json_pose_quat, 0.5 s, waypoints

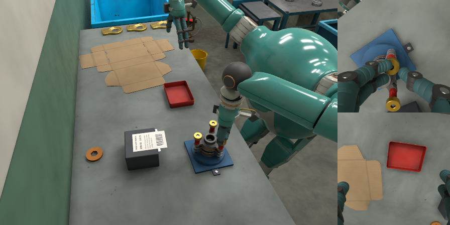R 400 -258 272, 0 0 -100, 0 100 0, 126, tips 0 -75 146, 12 74 147, -12 74 147. L 435 170 133, 2 0 -100, 71 71 2, 11, tips 0 15 146, 12 -10 146, -12 -14 147. Base. Camera 772 549 715, -28 -66 -70, -92 40 -1
{"right": {"position": [0.400, -0.258, 0.272], "rotation": [0.000, -0.001, -1.000, 0.000], "gripper": 0.126, "thumb": [0.000, -0.075, 0.146], "index": [0.012, 0.074, 0.147], "middle": [-0.012, 0.074, 0.147]}, "left": {"position": [0.435, 0.170, 0.133], "rotation": [0.009, 0.382, 0.924, 0.006], "gripper": 0.011, "thumb": [0.000, 0.015, 0.146], "index": [0.012, -0.010, 0.146], "middle": [-0.012, -0.014, 0.147]}, "base": [0.000, 0.000, 0.000]}

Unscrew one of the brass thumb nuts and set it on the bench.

{"right": {"position": [0.400, -0.259, 0.272], "rotation": [0.003, -0.001, -1.000, -0.002]}, "left": {"position": [0.433, 0.168, 0.133], "rotation": [0.010, 0.446, 0.895, 0.005], "gripper": 0.046, "thumb": [0.000, 0.027, 0.146], "index": [0.012, -0.039, 0.147], "middle": [-0.012, -0.026, 0.147]}}
